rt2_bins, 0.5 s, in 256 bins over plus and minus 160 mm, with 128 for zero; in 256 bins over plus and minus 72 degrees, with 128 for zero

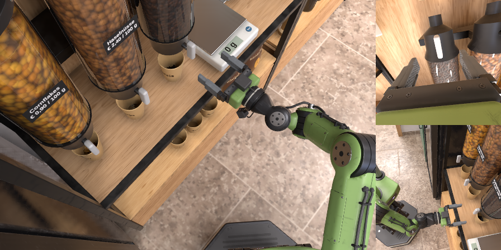R 613 191 1139, 72 69 0, -69 72 0, 87. Camera 147 283 1942, 35 -1 -94, -6 -100 -1

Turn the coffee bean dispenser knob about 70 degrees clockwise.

0 111 111 129 128 128 128 0
